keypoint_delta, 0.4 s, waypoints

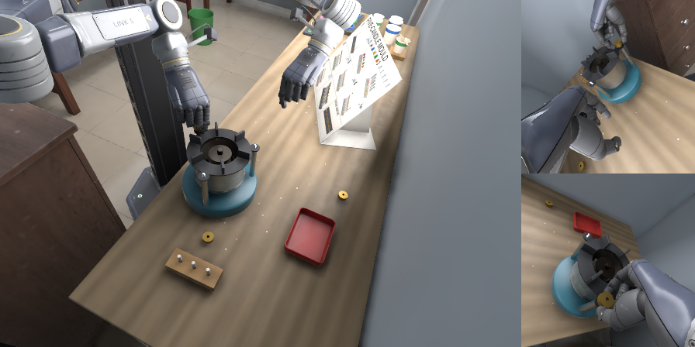R -107 478 535, 0 100 0, 56 0 -83, 11, tips 15 29 124, 15 66 125, 6 44 73, -10 40 65, -21 39 58. L 125 457 636, 0 100 0, 66 0 75, 21, tips 15 -22 124, 15 -72 125, 6 -44 74, -10 -40 66, -21 -39 59. Base. Camera 649, 8 77 63, 100 -10 0

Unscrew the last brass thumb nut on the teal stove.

R500500500504499487498499511t501513497i501489497m500500495r500500496l501500496 L500500499498500498504500504t500500500i500501500m500500500r500500500l501500500 B500500500
